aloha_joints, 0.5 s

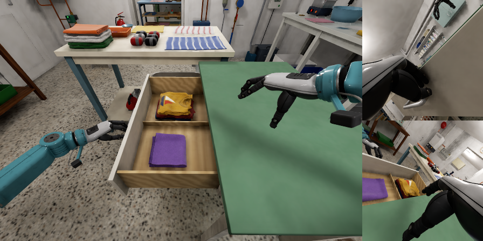R joints 108 75 -78 132 78 -53 29, 506 -210 968, 21 15 -97, 79 55 26, 96, tips 15 -12 123, 21 102 126, 4 106 126. L joints 36 50 -30 81 139 -44 -93, 587 244 752, 39 -57 -72, -40 60 -69, 12, tips 15 -34 125, 21 -60 125, 4 -61 125. Torso joints 166. Base. Head 0 46. Camera 214 0 1218, 70 0 -72, 0 -100 0
[0.632, 0.867, -0.528, 1.417, 2.422, -0.765, -1.615, 0.12, 0.015, -0.034, 0.125, 0.021, -0.060, 0.125, 0.004, -0.061, 0.125, 1.891, 1.305, -1.363, 2.297, 1.355, -0.927, 0.503, 1.00, 0.015, -0.012, 0.123, 0.021, 0.102, 0.126, 0.004, 0.106, 0.126, 0.166, 0.000, 0.000, 0.000, 0.002, 0.800]

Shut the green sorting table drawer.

[0.634, 0.847, -0.553, 1.467, 2.383, -0.703, -1.581, 0.13, 0.015, -0.034, 0.124, 0.022, -0.061, 0.126, 0.004, -0.061, 0.125, 1.891, 1.306, -1.363, 2.297, 1.356, -0.926, 0.502, 1.00, 0.015, -0.012, 0.123, 0.021, 0.106, 0.124, 0.004, 0.106, 0.126, 0.166, 0.000, 0.000, 0.000, -0.001, 0.800]
